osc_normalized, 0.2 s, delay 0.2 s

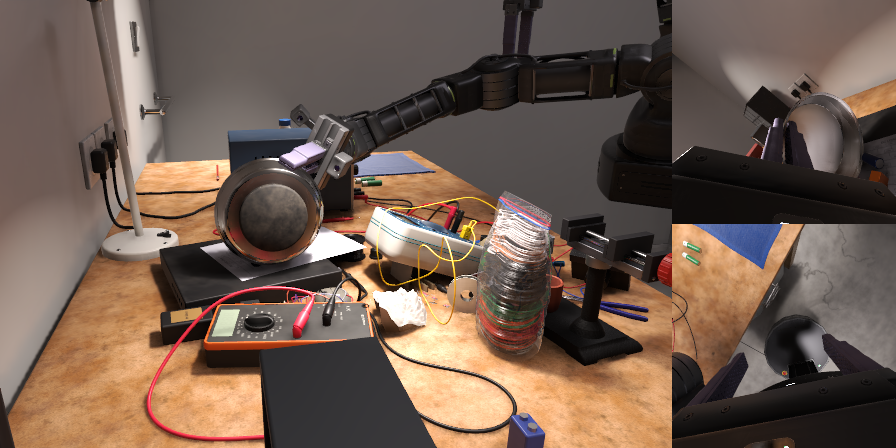R 390 36 296, 0 0 -100, 0 -100 0, 110. L 467 805 173, -21 98 3, 44 12 -89, 6. Camera 32 1357 335, 52 -79 -33, -84 -54 0

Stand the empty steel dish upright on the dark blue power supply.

[0.000, 0.000, 0.000, 0.000, 0.000, 0.000, -1.00, -0.040, 0.015, 0.118, -0.101, -0.129, 0.013, 1.00]
